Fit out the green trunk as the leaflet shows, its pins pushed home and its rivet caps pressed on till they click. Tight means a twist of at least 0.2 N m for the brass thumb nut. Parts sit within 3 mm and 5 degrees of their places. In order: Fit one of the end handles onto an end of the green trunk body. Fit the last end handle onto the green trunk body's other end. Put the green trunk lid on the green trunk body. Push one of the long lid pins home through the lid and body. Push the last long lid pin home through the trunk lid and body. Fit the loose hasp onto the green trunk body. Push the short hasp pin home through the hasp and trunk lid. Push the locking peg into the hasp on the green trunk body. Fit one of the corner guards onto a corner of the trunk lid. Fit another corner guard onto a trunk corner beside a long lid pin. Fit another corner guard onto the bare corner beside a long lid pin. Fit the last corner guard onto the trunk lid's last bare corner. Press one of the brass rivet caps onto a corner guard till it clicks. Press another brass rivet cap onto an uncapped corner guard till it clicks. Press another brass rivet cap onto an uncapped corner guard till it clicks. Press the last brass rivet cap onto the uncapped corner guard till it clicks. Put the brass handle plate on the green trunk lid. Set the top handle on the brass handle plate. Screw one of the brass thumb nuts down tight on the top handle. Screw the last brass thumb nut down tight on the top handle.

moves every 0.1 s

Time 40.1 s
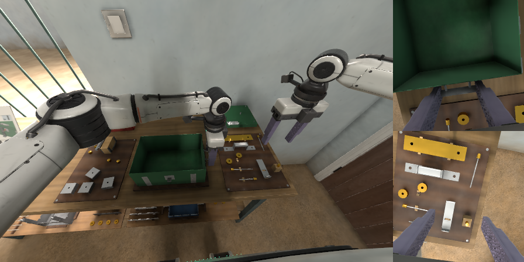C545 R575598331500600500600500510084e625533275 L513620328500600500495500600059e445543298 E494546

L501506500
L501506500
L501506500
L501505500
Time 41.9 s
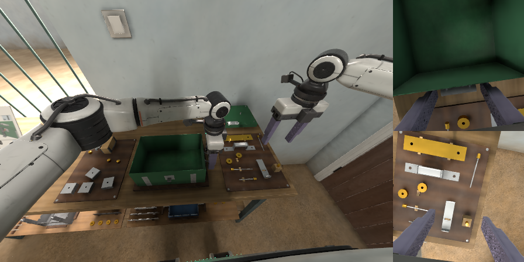C545 R575598331500600500600500510084e625533275 L513622328500600500495500600076e445545298 E494546

L508482500
L509468501500506500503
L507457502500511500500
L495455505500515500500
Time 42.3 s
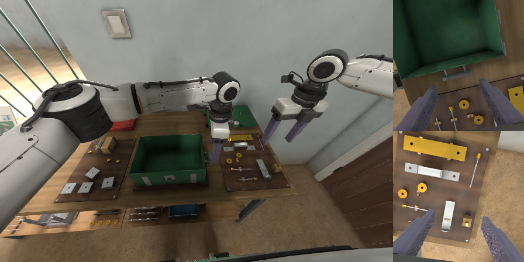C545 R575598331500600500600500510084e625533275 L517607328500600500507500600076e448539298 E494546

L481458507500517500500e483477500
L464463509500521499500e468479500
L452469510499525499500e458484498
L442478510499530500500
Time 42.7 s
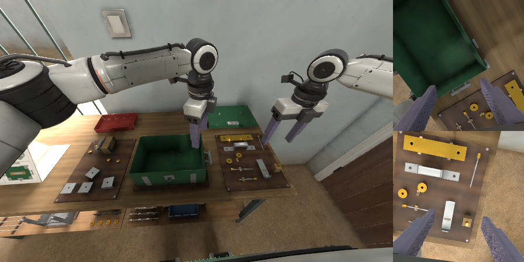C545 R575598331500600500600500510084e625533275 L499592333501600500540500592079e435530298 E494546

L438484511500535500500
L437490510500540500500
L438494510500544500500
L440498509501546500500e460502486
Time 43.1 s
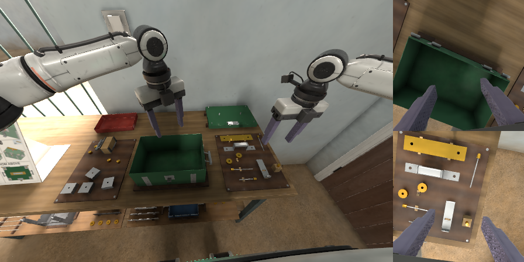C545 R575598331500600500600500510084e625533275 L472588337502600500586498552079e413530293 E494546

L442500509501546500500e463502484
L443502508501546500500e466505483
L444505508501546500500e470505483
L444507508501546500500
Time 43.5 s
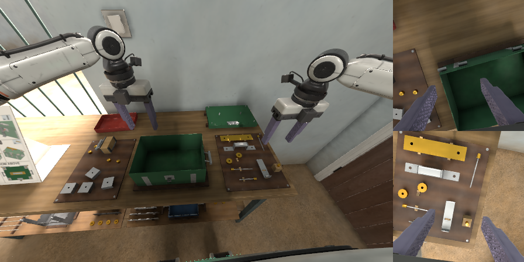C545 R575598331500600500600500510084e625533275 L447589341503600500599497485079e398532286 E494546

L443508509501547500500
L441511509502546501500
L439513509502545500500
L439516509502542500500e483506485
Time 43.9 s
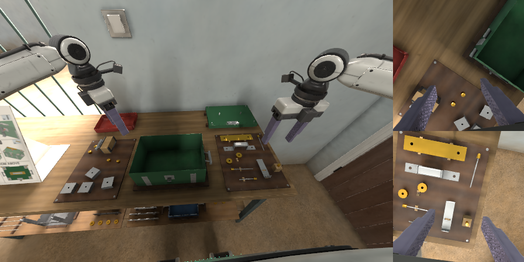C545 R575598331500600500600500510084e625533275 L421594345504600500567497426079e388536278 E494546

L439519509502538500500e486506487
L440524509502533500500e490509489
L442529508502529500500e493510492
L448535507502524501500
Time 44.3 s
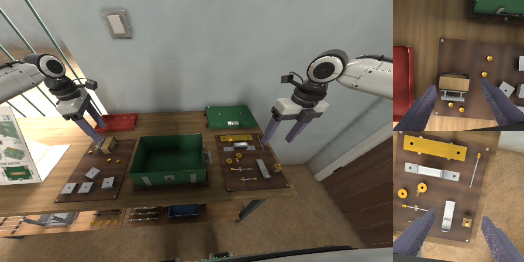C545 R575598331500600500600500510084e625533275 L396606348505600500526498403079e383540274 E494546

L457538507502520501500
L472537505502515501500
L486530503501510501500
L496517502501506501500
